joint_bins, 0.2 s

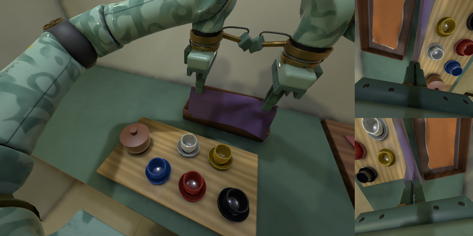R joints 114 24 -82 92 -127 125 115, 535 -88 209, 6 1 -100, 100 1 6, 6. L joints 112 25 -78 93 142 -130 26, 533 94 212, 7 -1 -100, -100 0 -7, 2. Torso joints 215. Base. Head 22 47. Camera 196 30 447, 63 25 -73, 37 -93 0

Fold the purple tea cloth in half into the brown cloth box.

124 129 128 130 127 125 130 10 124 128 128 130 123 130 127 2 128 128 128 128 128 128
